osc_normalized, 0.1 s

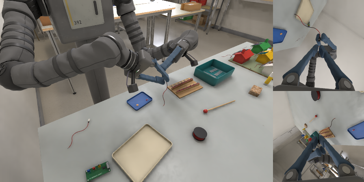R 588 112 999, 20 77 -61, -51 -45 -73, 5. L 545 138 1014, 29 -94 -17, 40 -4 91, 3. Camera 897 -220 1327, -63 41 -66, 55 83 -1

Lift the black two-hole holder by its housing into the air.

[-0.008, 0.001, -0.003, 0.092, -0.046, -0.041, 1.00, 0.000, 0.000, 0.000, 0.000, 0.000, 0.000, 1.00]
